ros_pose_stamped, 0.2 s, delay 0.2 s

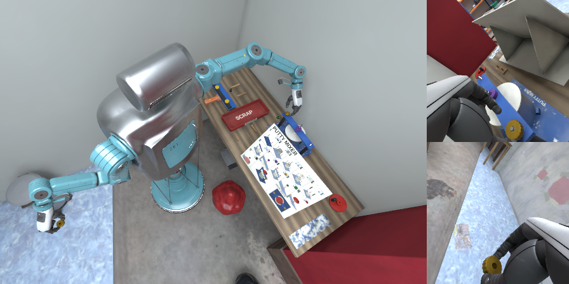R -104 -571 106, 0 1 -100, 42 -91 -1, 13, tips 15 27 124, 15 65 125, 7 45 63. L 416 621 186, 3 0 -100, -83 56 -2, 30, tips 15 -16 125, 15 -77 126, 6 -44 75. Base. Camera 430 -267 1107, -23 41 -88, 79 61 8
right_pose: {position: {x: -0.1041, y: -0.5713, z: 0.1061}, orientation: {x: -0.977, y: -0.215, z: 0.001, w: 0.004}}
right_gripper: {position: 0.0128}
right_thumb: {thumb_x: 0.0154, thumb_y: 0.0272, thumb_z: 0.1238}
right_index: {index_x: 0.0153, index_y: 0.0650, index_z: 0.1252}
right_middle: {middle_x: 0.0068, middle_y: 0.0450, middle_z: 0.0630}
left_pose: {position: {x: 0.4159, y: 0.6210, z: 0.1864}, orientation: {x: -0.468, y: 0.884, z: -0.008, w: 0.011}}
left_gripper: {position: 0.0296}
left_thumb: {thumb_x: 0.0148, thumb_y: -0.0159, thumb_z: 0.1247}
left_index: {index_x: 0.0155, index_y: -0.0771, index_z: 0.1258}
left_middle: {middle_x: 0.0059, middle_y: -0.0439, middle_z: 0.0747}
base: {forward: 0.0000, left: 0.0000, turn_left: 0.000}

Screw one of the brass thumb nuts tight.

right_pose: {position: {x: -0.1039, y: -0.5713, z: 0.1063}, orientation: {x: -0.977, y: -0.215, z: 0.001, w: 0.004}}
right_gripper: {position: 0.0000}
right_thumb: {thumb_x: 0.0174, thumb_y: 0.0423, thumb_z: 0.1198}
right_index: {index_x: 0.0174, index_y: 0.0505, index_z: 0.1209}
right_middle: {middle_x: 0.0068, middle_y: 0.0445, middle_z: 0.0633}
left_pose: {position: {x: 0.4154, y: 0.6210, z: 0.1577}, orientation: {x: -0.468, y: 0.884, z: -0.001, w: 0.000}}
left_gripper: {position: 0.0295}
left_thumb: {thumb_x: 0.0149, thumb_y: -0.0157, thumb_z: 0.1247}
left_index: {index_x: 0.0154, index_y: -0.0772, index_z: 0.1258}
base: {forward: 0.0001, left: 0.0000, turn_left: 0.000}
